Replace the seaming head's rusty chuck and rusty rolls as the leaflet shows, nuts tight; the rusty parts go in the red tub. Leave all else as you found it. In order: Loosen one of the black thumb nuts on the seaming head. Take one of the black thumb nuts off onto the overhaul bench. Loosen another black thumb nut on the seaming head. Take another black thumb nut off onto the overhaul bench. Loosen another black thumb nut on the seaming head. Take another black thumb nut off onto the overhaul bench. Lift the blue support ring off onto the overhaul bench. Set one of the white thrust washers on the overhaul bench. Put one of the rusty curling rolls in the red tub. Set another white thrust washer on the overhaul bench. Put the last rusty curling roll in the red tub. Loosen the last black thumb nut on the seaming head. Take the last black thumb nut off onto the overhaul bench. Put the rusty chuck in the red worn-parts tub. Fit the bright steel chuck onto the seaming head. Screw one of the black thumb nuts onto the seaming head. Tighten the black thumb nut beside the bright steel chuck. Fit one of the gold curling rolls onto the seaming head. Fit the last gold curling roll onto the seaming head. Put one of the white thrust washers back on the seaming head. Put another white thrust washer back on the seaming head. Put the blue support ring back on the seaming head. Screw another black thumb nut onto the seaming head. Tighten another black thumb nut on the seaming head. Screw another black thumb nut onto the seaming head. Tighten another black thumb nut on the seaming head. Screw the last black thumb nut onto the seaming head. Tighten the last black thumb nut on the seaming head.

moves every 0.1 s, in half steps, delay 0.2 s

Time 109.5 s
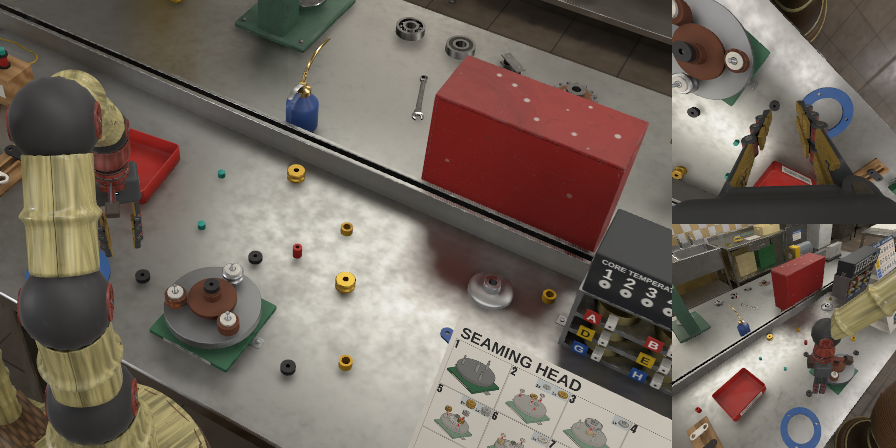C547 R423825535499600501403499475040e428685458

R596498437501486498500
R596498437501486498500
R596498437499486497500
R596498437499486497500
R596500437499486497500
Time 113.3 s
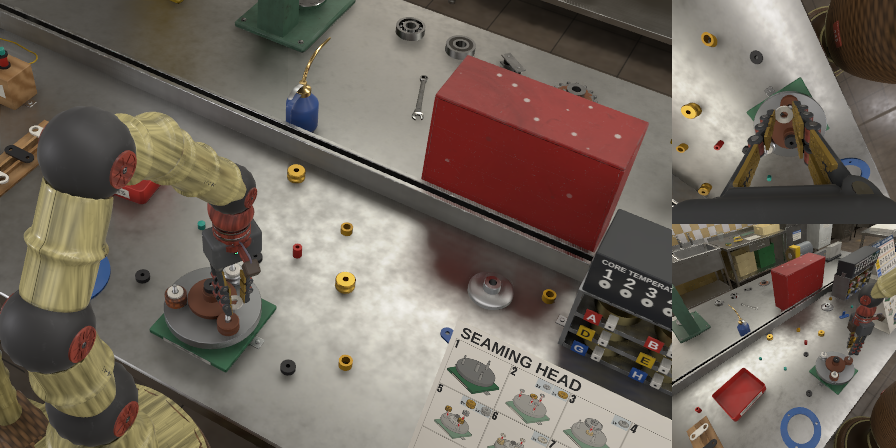C547 R475825507500600500414500449028e440682443

R607528508
R588554505
R554586500
R527606498
R504612495
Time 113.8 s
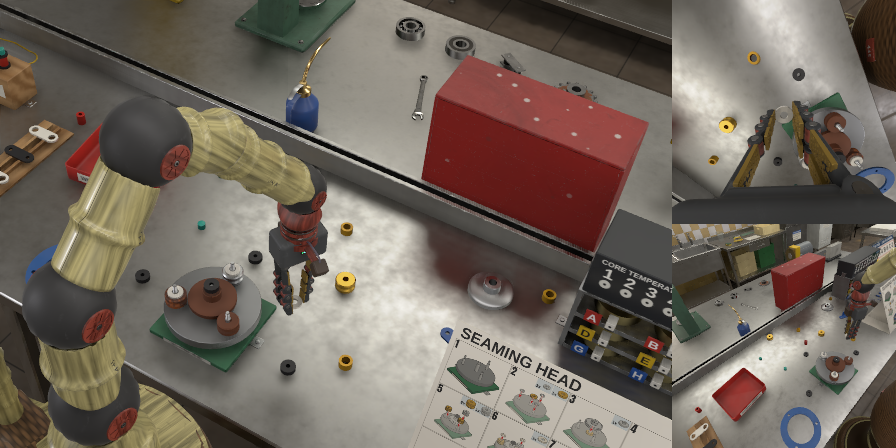C547 R502830511499600500414499450028e455687455

R499600497
R497574497
R497550497
R499530497
R498522495
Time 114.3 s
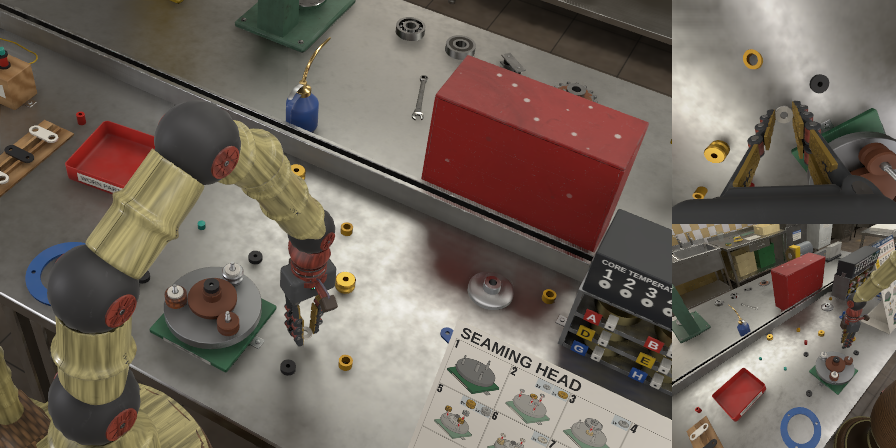C547 R506856511500600500414500449028e468700469

R499510497
R499504497
hold
hold
R499504497500500500526
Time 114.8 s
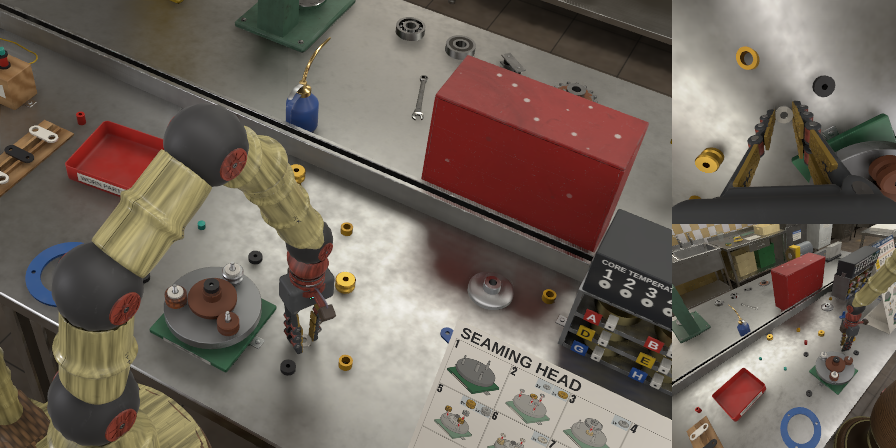C547 R506859511500600500414500449028e469701470

hold
hold
hold
hold
hold
hold
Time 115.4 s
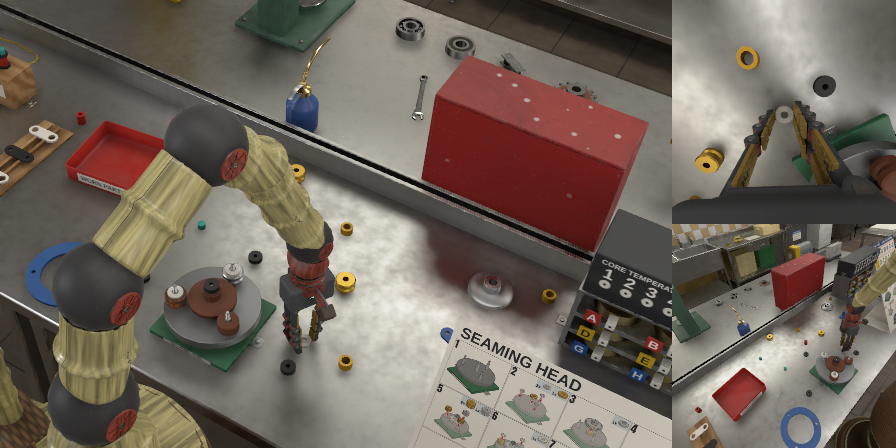C547 R506859511500600500414500449041e469702470

hold
R499490497
R499468497
R501436498
R500410496
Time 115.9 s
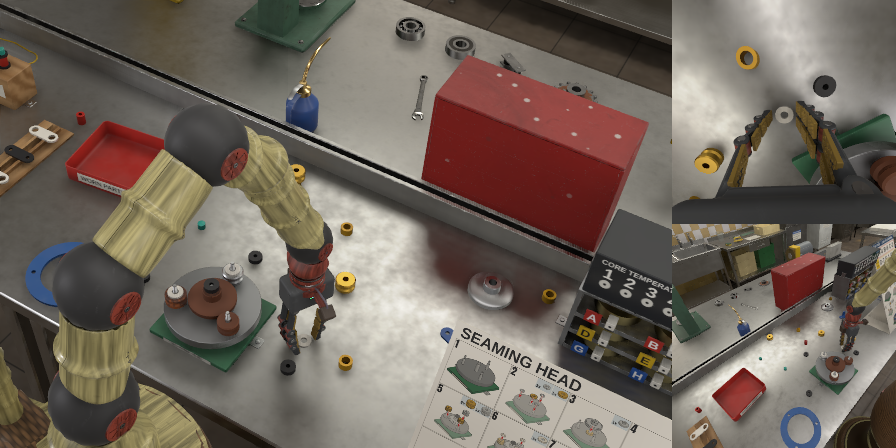C547 R506859511500600500414500449053e468700469

R498396495
R496388499
R482396497
R455410495
R426436490
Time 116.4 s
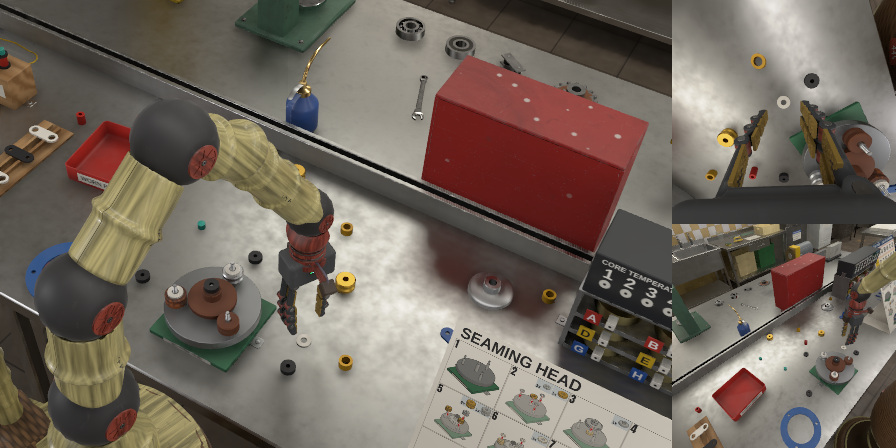C547 R505836511501600500414501449054e457688456

R404464488
R392486485
R389496486
R402510487
R421530488
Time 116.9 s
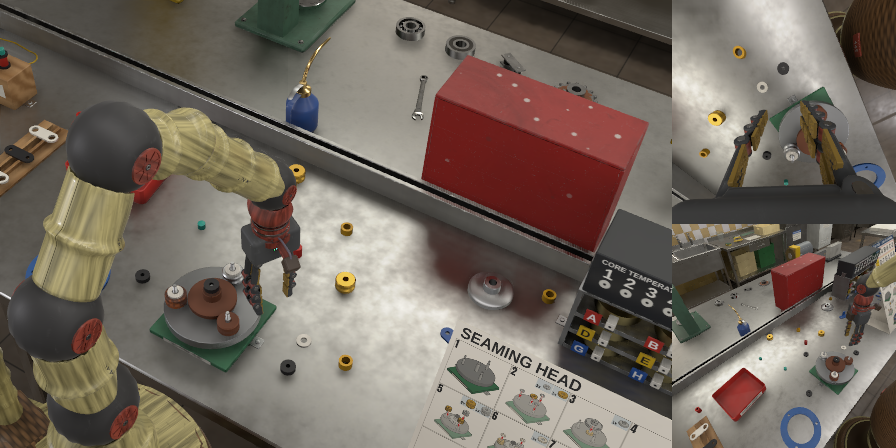C547 R484825508501600500414501450054e442682445

R450548491
R476554495
R494552498
R499548497
R500540496
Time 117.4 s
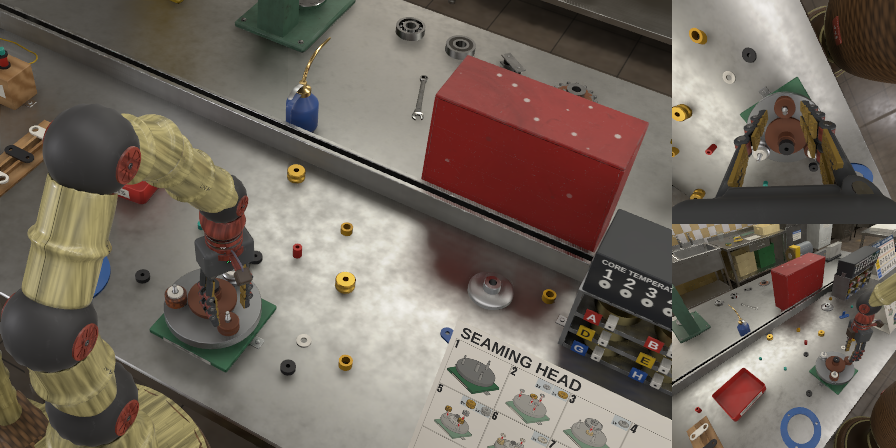C547 R470835507501600499414500449054e442685449

R498530495
R500518496
hold
hold
hold
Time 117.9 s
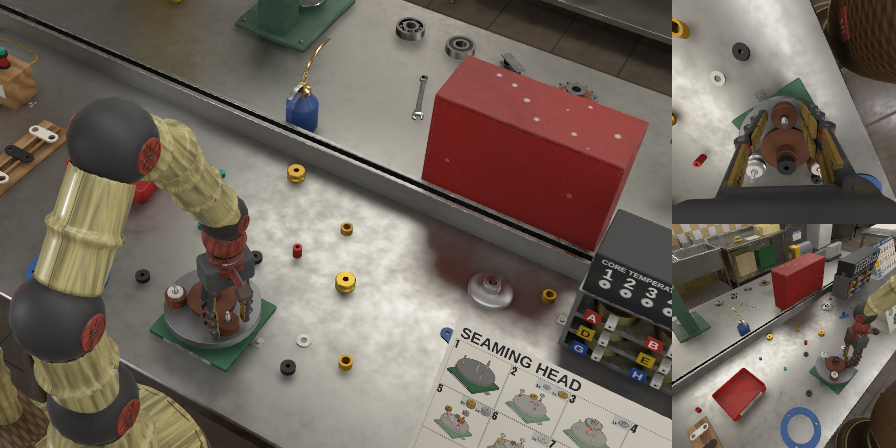C547 R470843506500600500414500449054e444687455

hold
R501498498502500501478
hold
R499498497500500500500
hold
hold
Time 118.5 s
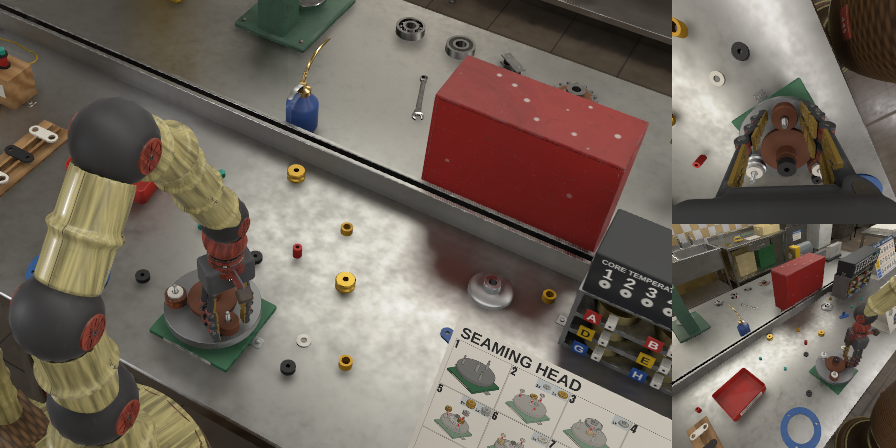C547 R470843507500600500414500450054e444687454

hold
R501496496
hold
hold
hold
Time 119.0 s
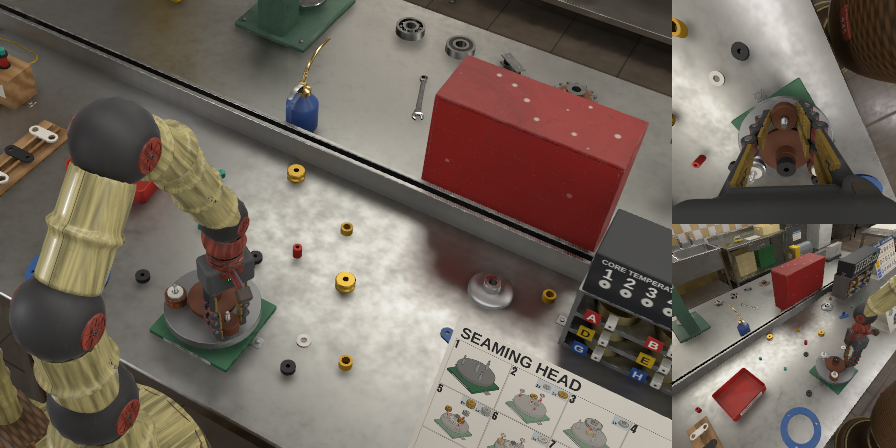C547 R470843507500600500414500449040e444687454

hold
hold
R499476497
R501454498
R501436498
R499432497
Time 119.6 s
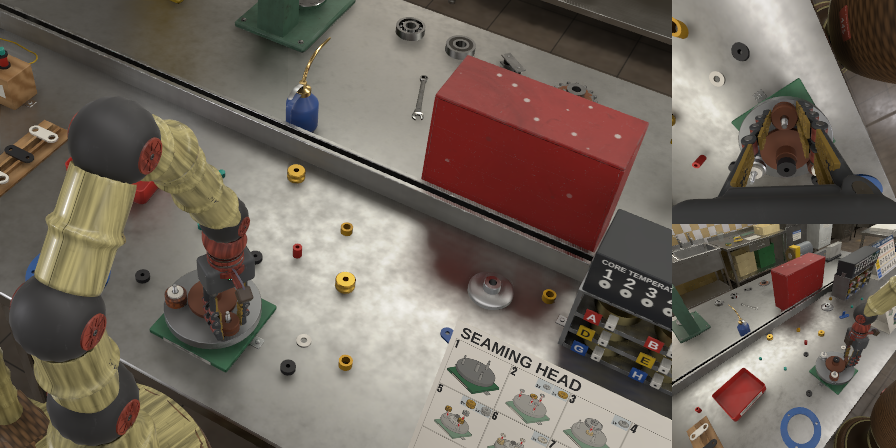C547 R470841507500600500414500449040e443686451

R494428510500506500500
R489432528500512500500
R474452561500516500500
R461478588499518502500
R452496606499520502500
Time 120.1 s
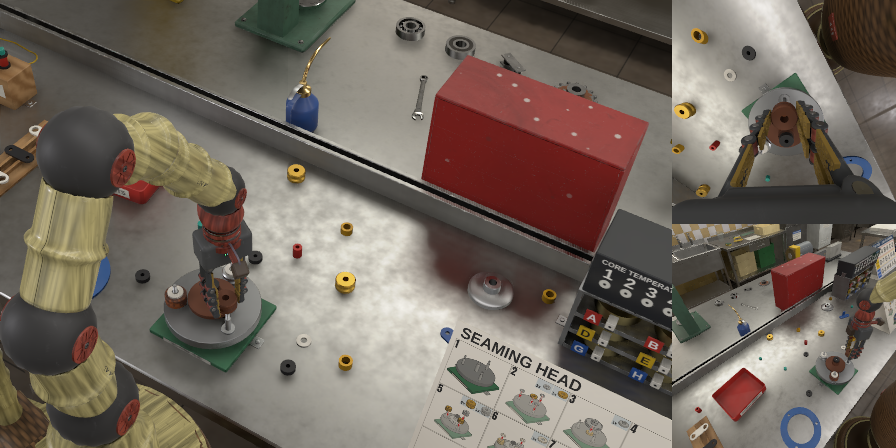C547 R468825510501600500411501454040e438682444

R451498608502520501500
R452496606502520501500
R451494603504520501500
R451496603504520501500
R452496606504520501500
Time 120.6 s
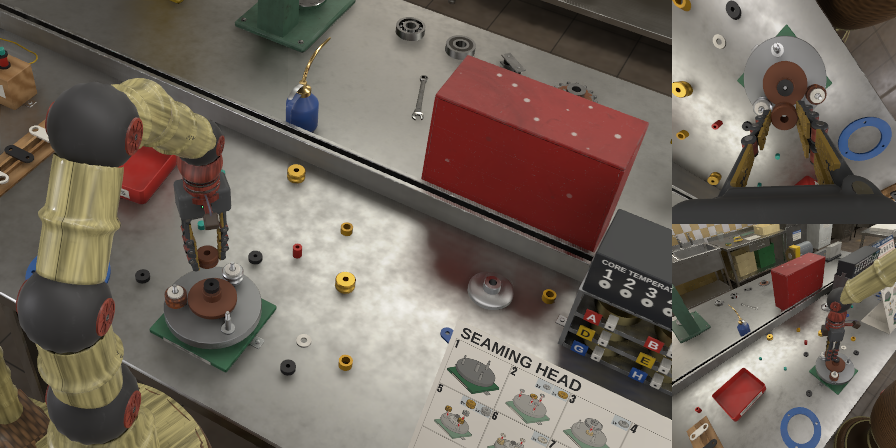C547 R457824534501600499405500468040e438685458

R451496608502520501500
R451496608502520501500
R452498606502520501500
R452496606504520501500
R453496604504520501500
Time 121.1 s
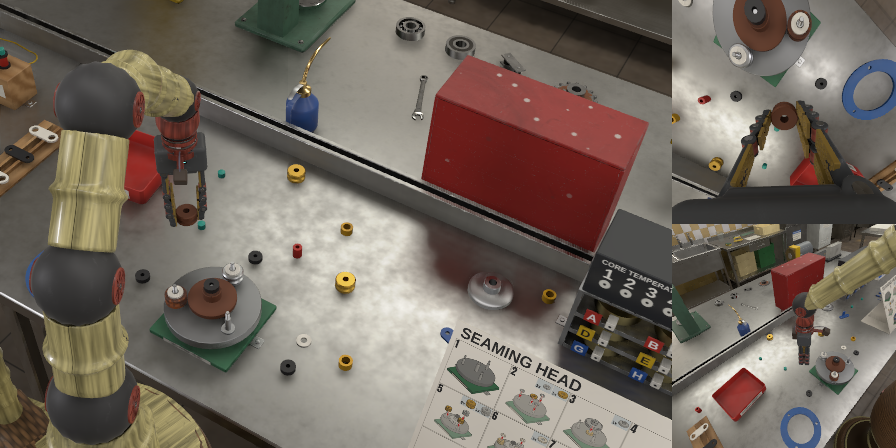C547 R444824563501600499401501487040e434694481

R452496606504520501500
R452496606502520501500
R452496606502520501500
R452496606502520501500
R452496606504520501500
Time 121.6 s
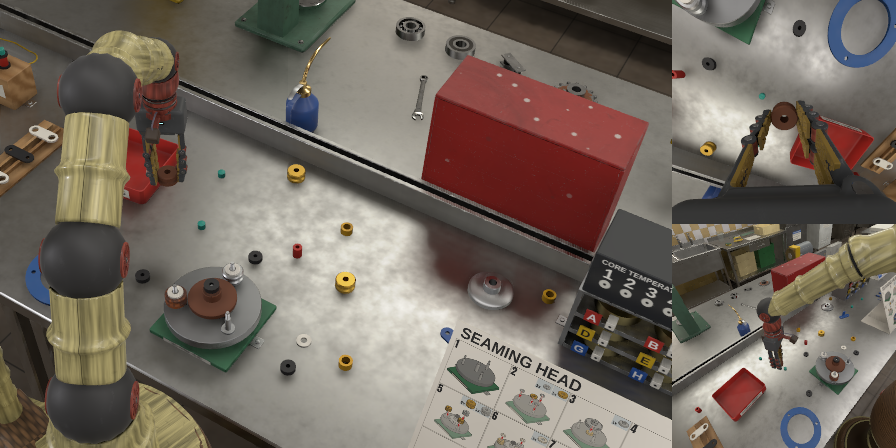C547 R432824587500600499400500503040e430703495

R452496606504520501500
R453500602502520501500
R456516596502522501500
R462538586503524499500
R474566556503524499500
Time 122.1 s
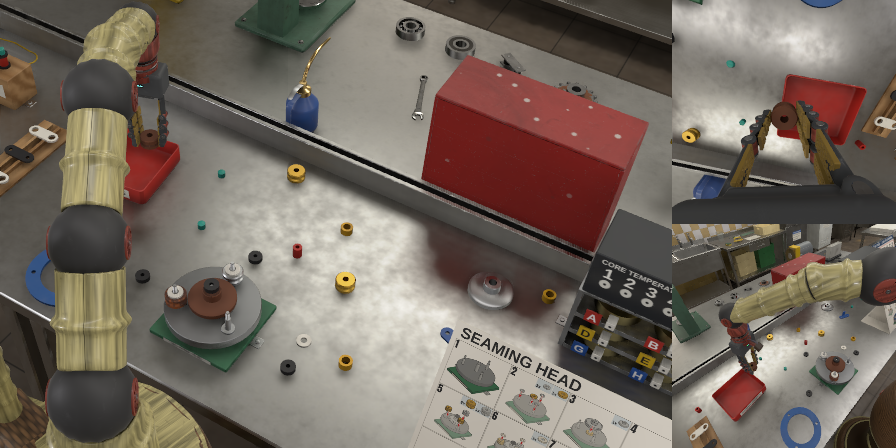C547 R419824616500600499402500522040e423726518

R485580526504520500500
R497568503504514501500
R502542494
R502518494
hold
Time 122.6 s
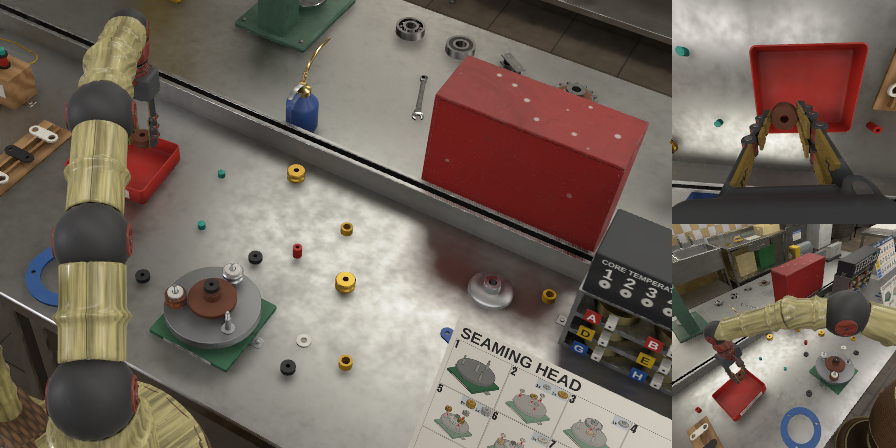C547 R413840627500600500407500537040e421740526

hold
hold
hold
hold
hold
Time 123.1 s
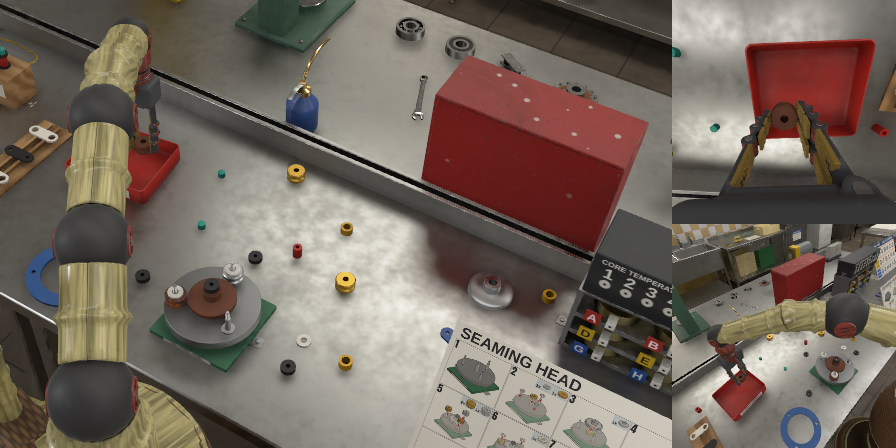C547 R413843627500600500407500538040e421742526

R502492494
hold
hold
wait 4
R500514500
R499532504500502500500
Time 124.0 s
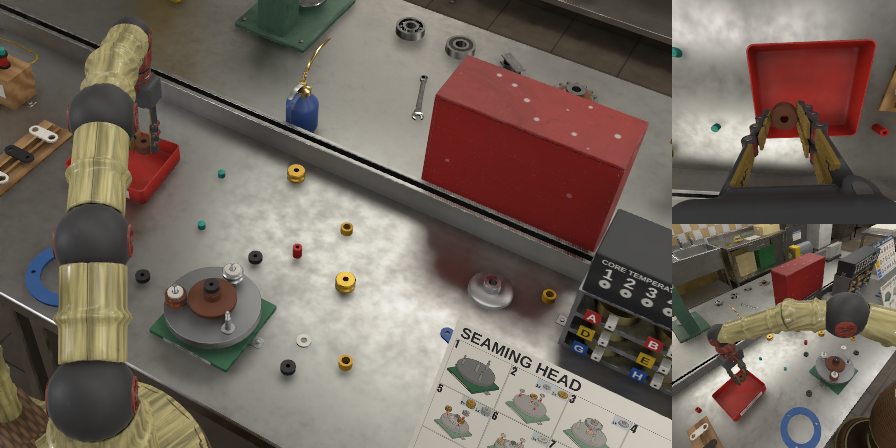C547 R414843627500600500407500538040e421741526

R499550504
R497550501
R500540496
R500526494
R500514494
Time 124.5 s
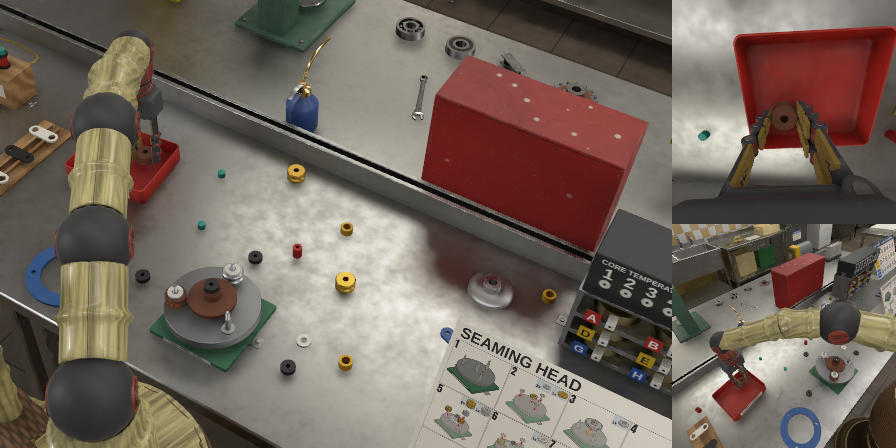C547 R413853629500600499408500539040e421748529

R500514494
hold
R501502498
hold
hold
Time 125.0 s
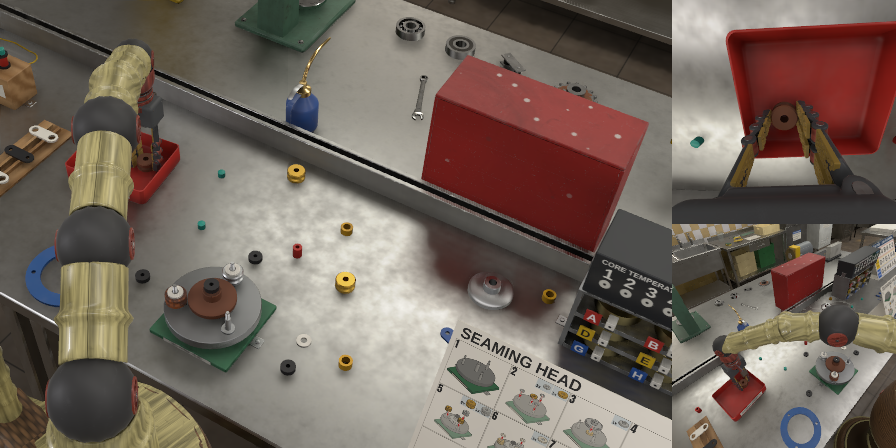C547 R413857628500600500408500538040e421750529

hold
R500502496500500500510
R500502496500500500507
hold
hold
hold
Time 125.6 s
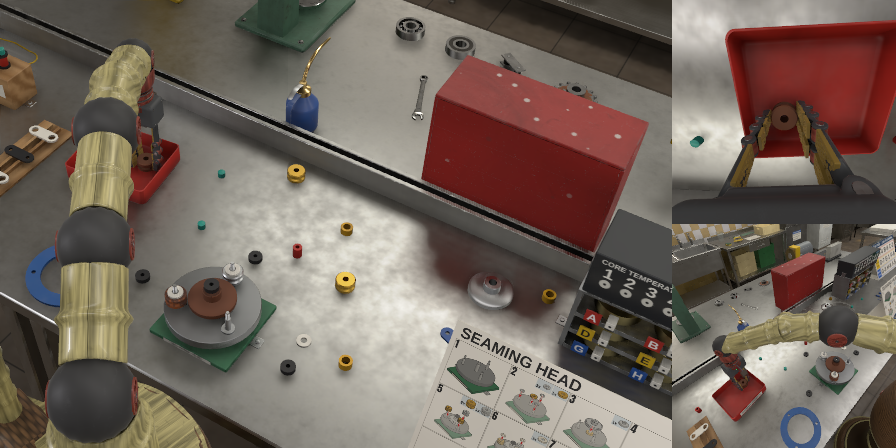C547 R413857628500600500408500538042e421751530

hold
R502484494
R501466496
R501446496
R500436496
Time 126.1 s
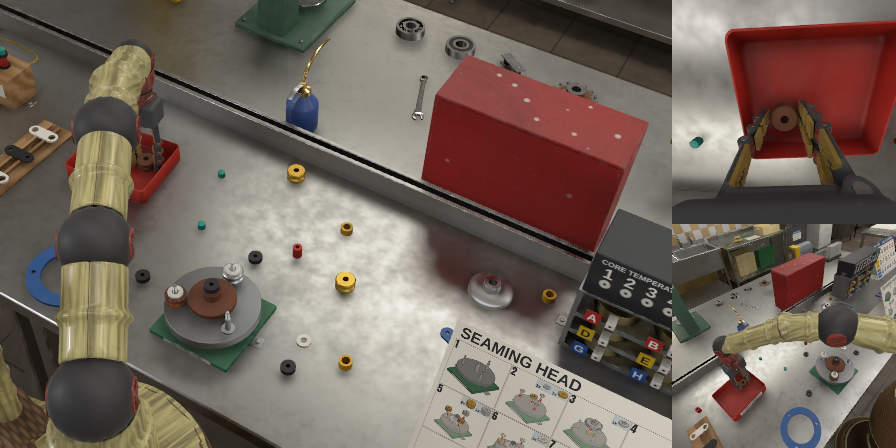C547 R414855628500600500408500538047e421749529

R500424496500506500500
R500412496500516500500
R503400488500524500500
R507398471500530500500
R514414443500532500500
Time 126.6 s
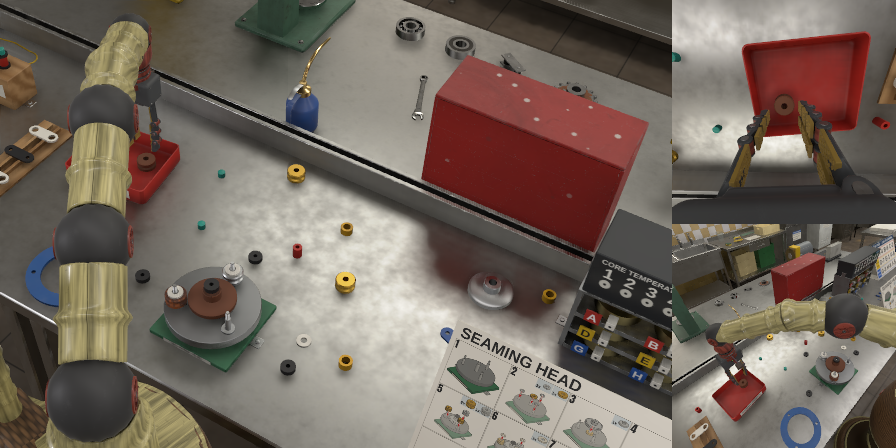C547 R413839628500600500411500545047e421742527

R521444414500532500500
R527472394498530499500
R529490389498530499500
R528494391498528499500
R529498389497528501500
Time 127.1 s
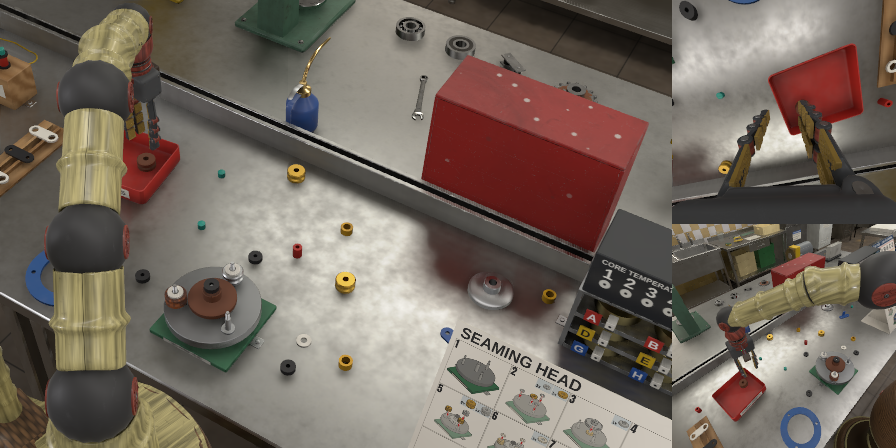C547 R418825611500600501426499567047e424720513

R529496389497526501500
R530496387498526499500
R529494389498526499500
R529496389498528499500
R529496389498528499500
